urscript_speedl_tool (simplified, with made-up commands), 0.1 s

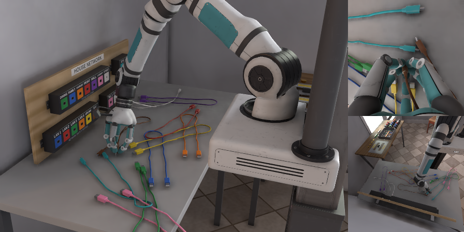R -182 687 1215, -13 93 -35, 31 38 87, 6, tips 0 -16 144, 11 -3 146, 6 7 143, -5 7 143, -12 -2 145. Base. Camera 707, 1 41 91, 100 -3 0

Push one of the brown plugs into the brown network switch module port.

speedl(in_tool([0.000, 0.000, 0.000, 0.00, 0.00, 0.00]), a=5)
rq_move(249)
set_thumb([0.000, 0.000, 0.000])
set_index([0.015, -0.005, 0.015])
set_middle([0.005, 0.007, 0.012])
set_ring([-0.007, 0.009, 0.014])
set_little([-0.015, 0.005, 0.015])
set_base([0.000, 0.000, 0.00])
